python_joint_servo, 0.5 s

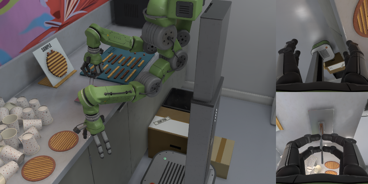R joints -41 10 63 43 127 137 -9, 484 150 128, 14 8 -99, -99 4 -13, 1, tips 18 -10 130, 18 7 130, -18 7 130, -18 -8 130. L joints 62 -32 81 61 125 141 -147, 251 518 43, 0 0 -100, 87 -50 0, 126, tips 18 74 147, 18 -74 147, -18 -74 147, -18 74 147. Torso joints 766. Base. Camera -308 1288 940, 34 -75 -56, -92 -40 -3
right.servo_j([-0.722, 0.178, 1.100, 0.755, 2.212, 2.389, -0.157])
right.gripper.move(0.001)
right.move_thumb(0.018, -0.010, 0.130)
right.move_index(0.018, 0.007, 0.130)
right.move_middle(-0.018, 0.007, 0.130)
right.move_ring(-0.018, -0.008, 0.130)
left.servo_j([1.083, -0.557, 1.413, 1.057, 2.184, 2.467, -2.562])
left.gripper.move(0.126)
left.move_thumb(0.018, 0.074, 0.147)
left.move_index(0.018, -0.074, 0.147)
left.move_middle(-0.018, -0.074, 0.147)
left.move_ring(-0.018, 0.074, 0.147)
torso.move(0.766)
base.move(0.000, 0.000, 0.000)

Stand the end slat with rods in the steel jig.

right.servo_j([-0.699, 0.298, 1.051, 0.636, 2.216, 2.431, -0.203])
right.gripper.move(0.000)
right.move_thumb(0.018, -0.008, 0.129)
right.move_index(0.018, 0.004, 0.128)
right.move_middle(-0.018, 0.002, 0.127)
right.move_ring(-0.018, -0.003, 0.127)
